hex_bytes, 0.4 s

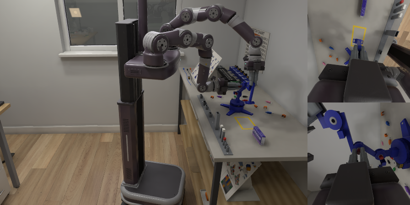R 513 539 1391, 100 1 3, -1 100 6, 13. L 549 473 1265, 1 98 -20, -100 0 -1, 9. Base. Camera 725, 0 42 91, 100 1 0

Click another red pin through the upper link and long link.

7FB7FE887800800800FFF800800800800800800FFF800800800
